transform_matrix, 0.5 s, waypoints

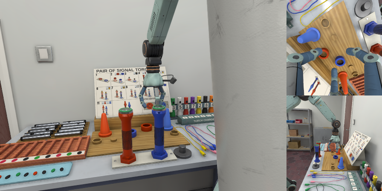R 526 -74 153, -1 0 -100, -24 97 0, 67, tips 0 -42 146, 36 21 147, -36 21 147. Base. Camera -134 303 351, 88 -43 -19, -45 -89 -3
matrix: -0.970 -0.244 -0.010 0.526 -0.244 0.970 0.000 -0.074 0.010 0.002 -1.000 0.153; gripper: 0.067; thumb: 0.000 -0.042 0.146; index: 0.036 0.021 0.147; middle: -0.036 0.021 0.147
base: 0.000 0.000 0.000

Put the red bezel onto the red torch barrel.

matrix: -0.960 -0.282 0.002 0.603 -0.282 0.960 0.002 -0.075 -0.003 0.001 -1.000 0.063; gripper: 0.068
